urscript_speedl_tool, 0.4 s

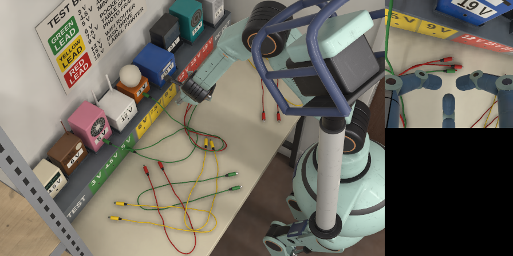R -101 1413 1034, -13 83 54, 81 -22 55, 22, tips 0 -19 133, 16 10 132, -17 9 133. Base. Camera 1541, -6 84 53, 100 7 0

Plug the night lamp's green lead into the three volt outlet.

speedl(in_tool([-0.055, 0.027, 0.141, -0.28, -0.34, 0.50]), a=5)
rq_move(215)
set_thumb([0.000, 0.000, 0.000])
set_index([0.000, 0.000, 0.000])
set_middle([0.000, 0.000, 0.000])
set_base([0.000, 0.000, 0.000])
